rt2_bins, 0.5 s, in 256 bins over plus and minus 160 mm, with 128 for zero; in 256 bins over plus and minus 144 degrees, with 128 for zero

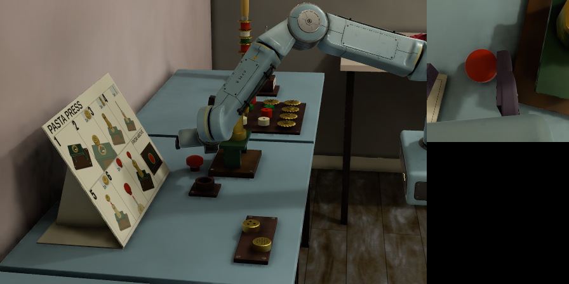R 690 72 80, 28 -78 -56, -94 -34 1, 69. Camera 332 1792 727, 18 -92 -34, -98 -19 -2

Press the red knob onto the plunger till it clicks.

0 129 127 125 128 128 128 57
